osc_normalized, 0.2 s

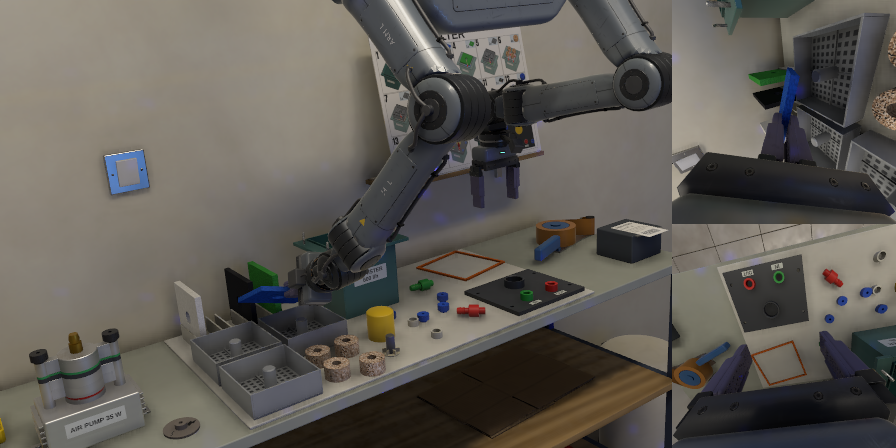R 195 -230 238, 0 0 -100, 0 100 0, 94. L 224 295 151, 89 6 -44, -44 28 -85, 9. Base. Camera -977 865 651, 84 -48 -27, -52 -85 -9

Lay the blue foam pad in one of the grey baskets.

[0.000, 0.000, 0.000, 0.000, 0.000, 0.000, -1.00, -0.020, -0.147, -0.137, -0.273, -0.168, 0.064, 0.83, 0.000, 0.000, 0.000]
